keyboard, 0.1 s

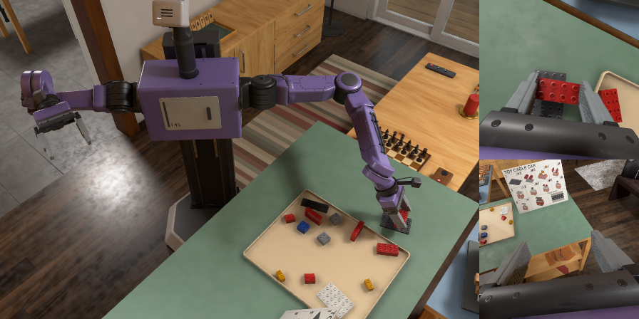R -508 835 816, 48 48 -73, -81 -7 -58, 94. L 477 1187 795, 50 83 -25, -44 0 -90, 62. Camera 2033, -4 74 67, 100 5 0

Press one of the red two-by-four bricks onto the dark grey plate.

L> f2 w2 x14
